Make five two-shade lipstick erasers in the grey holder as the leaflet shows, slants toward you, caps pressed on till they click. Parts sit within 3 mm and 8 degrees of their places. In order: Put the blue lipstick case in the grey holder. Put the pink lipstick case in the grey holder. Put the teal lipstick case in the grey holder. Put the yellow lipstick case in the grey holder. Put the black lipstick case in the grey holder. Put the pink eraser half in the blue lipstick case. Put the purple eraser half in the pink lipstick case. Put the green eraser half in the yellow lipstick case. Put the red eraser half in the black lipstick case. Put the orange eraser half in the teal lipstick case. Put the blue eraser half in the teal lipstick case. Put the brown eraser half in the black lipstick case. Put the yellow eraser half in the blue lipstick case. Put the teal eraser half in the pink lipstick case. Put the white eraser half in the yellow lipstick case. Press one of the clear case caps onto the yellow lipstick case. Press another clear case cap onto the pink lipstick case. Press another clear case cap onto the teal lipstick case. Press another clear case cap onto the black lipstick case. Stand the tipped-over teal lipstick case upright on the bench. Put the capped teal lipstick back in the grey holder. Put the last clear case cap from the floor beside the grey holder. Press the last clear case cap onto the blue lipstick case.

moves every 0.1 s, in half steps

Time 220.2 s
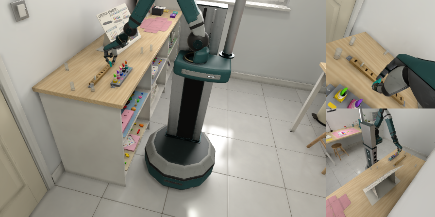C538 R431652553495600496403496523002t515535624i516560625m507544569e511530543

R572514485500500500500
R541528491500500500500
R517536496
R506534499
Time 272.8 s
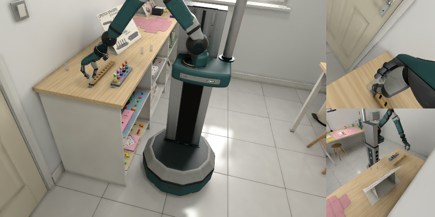C538 R408656517500600500400500497013t515534624i524561625m506562625e495538523

R503444499t501512496i499494498m500494497
R500472500t500511497m500495498
Ri499495498
Rt500510497
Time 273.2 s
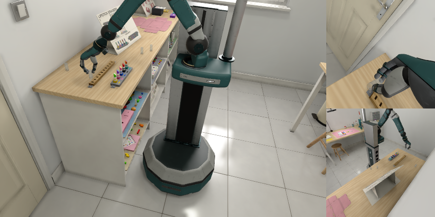C538 R408649517500600500400500497013t515533624i524561625m506562625e500535523

hold
R502498501
R515498510500502500500
R531498522500506500500
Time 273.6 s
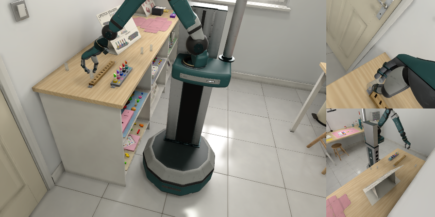C538 R410649518500600500400500498013t515533624i524561625m506562625e501534524

R550498537500510500500
R567498551500512500500
R576498559500514500500
R578498560500514500500
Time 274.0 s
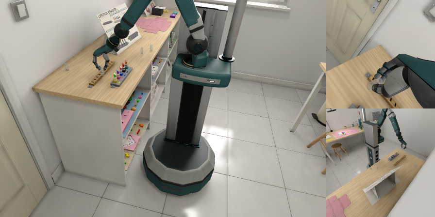C538 R422648527499600500400499506013t515533624i524561625m506562625e509529527

R575498558501514498500
R566500552501514498500
R544510538501510498500
R524518522501506498500
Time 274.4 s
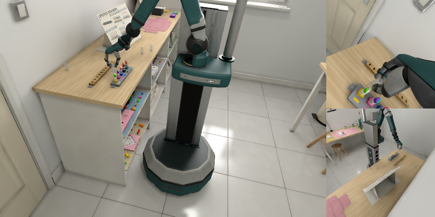C538 R436649538499600500401499515013t515533624i524561625m506562625e517526529

R510514511
hold
hold
hold
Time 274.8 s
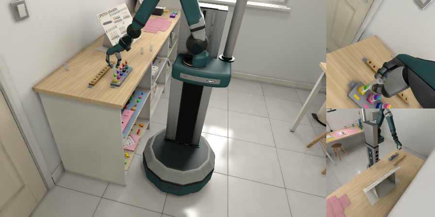C538 R436650538500600500401500516013t515533624i524561625m506562625e517526529

hold
hold
R500502500501498498500
R498504499503496499500
R498508499
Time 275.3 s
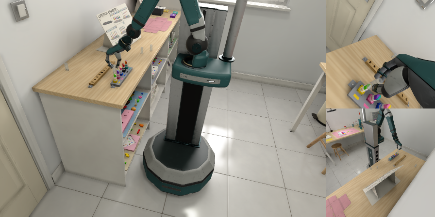C538 R436651538500600501401500514013t515533624i524561625m506562625e516526530

R500512500
R500520500
R500524500
R500524500
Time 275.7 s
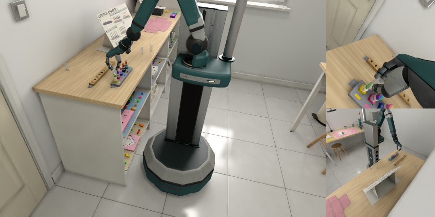C538 R436655538500600501401500514013t515533624i524561625m506562625e513528530

R500520500t502515495i498493498m500493497
R500520500t503526489i497487495m499488494
R500522500t505535483i497483493m499484492
R500522500i497482493m499483492
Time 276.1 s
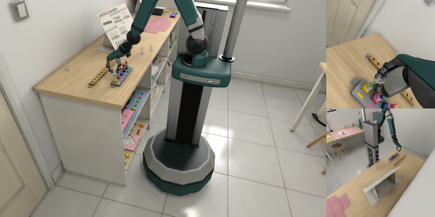C538 R436658538500600501401500514012t515534624i523561625m506562625e508530531

R500522500t504534483
R500518500i497481493
R500516500
R500514500
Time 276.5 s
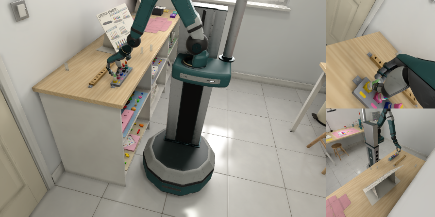C538 R436663538500600501401500514011t516535623i524561625m505562625e505532531

R500516500
R500520500
R502522501
R503522499499500497500i497483493
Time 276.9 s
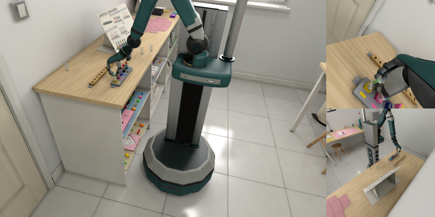C538 R436663539499600501401499514010t516535623i524560625m505561624e504532531

hold
hold
R500518500t502518493i499491497m500491497
R500514500t500501500i500500501m500499500
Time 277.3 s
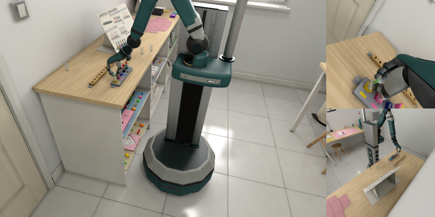C538 R436663539499600501401499514011t516534624i524560625m505561624e504532531

R500510500t500498500i500502500m500502500
R503504499t500497500i500505500m500505500
R503488499t500491500i500509500m500510501
R500470500t500490500i500510500m501511501
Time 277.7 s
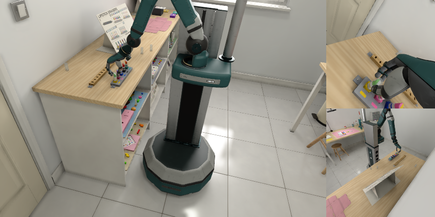C538 R436663538500600501401500514020t516530624i524565625m505566624e505532531

R500458500t500493500i500506500m501506501
R500462500m501501500
R500476500
hold
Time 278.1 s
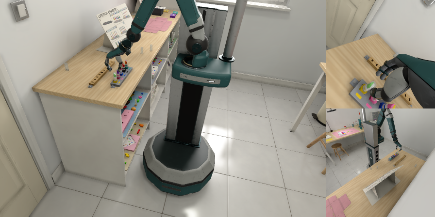C538 R436655539500600501401500514033t515523624i524571625m506571625e512528530

Rm500499500
hold
R497500501
R481500507
R461500516500502500500
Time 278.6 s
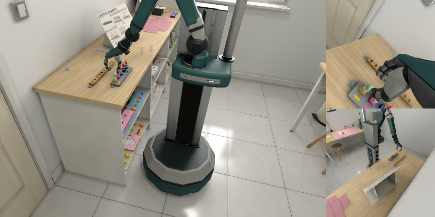C538 R434655539500600501401500514033t515523624i524571625m506571625e511529530

R435500527500504500500
R415500536500506500500
R406500539500506500500
R405498541499506502500
